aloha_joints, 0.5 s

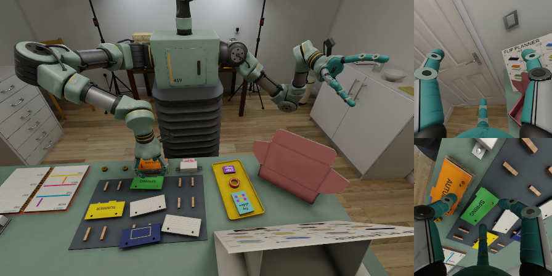R joints 107 33 -125 119 109 -71 102, 424 -153 78, 2 0 -100, 100 1 2, 77, tips 0 -60 147, 34 20 147, -34 20 147. L joints 12 49 43 141 76 -97 144, 438 488 394, 98 17 -7, 17 -98 7, 142, tips 0 82 147, 71 -41 147, -71 -41 147. Torso joints 351. Base. Camera 914 -15 627, -76 10 -64, 12 99 1
[0.215, 0.847, 0.752, 2.455, 1.328, -1.696, 2.506, 1.00, 0.000, 0.082, 0.147, 0.071, -0.041, 0.147, -0.071, -0.041, 0.147, 1.871, 0.567, -2.181, 2.085, 1.897, -1.240, 1.780, 0.54, 0.000, -0.060, 0.147, 0.034, 0.020, 0.147, -0.034, 0.020, 0.147, 0.351, 0.000, 0.000, 0.000]

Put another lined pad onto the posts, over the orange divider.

[0.214, 0.847, 0.755, 2.456, 1.330, -1.696, 2.507, 1.00, 0.000, 0.082, 0.147, 0.071, -0.041, 0.147, -0.071, -0.041, 0.147, 1.748, 0.486, -2.098, 1.591, 2.100, -1.329, 1.269, 0.54, 0.000, -0.060, 0.147, 0.035, 0.020, 0.147, -0.034, 0.020, 0.147, 0.351, 0.000, 0.000, 0.000]
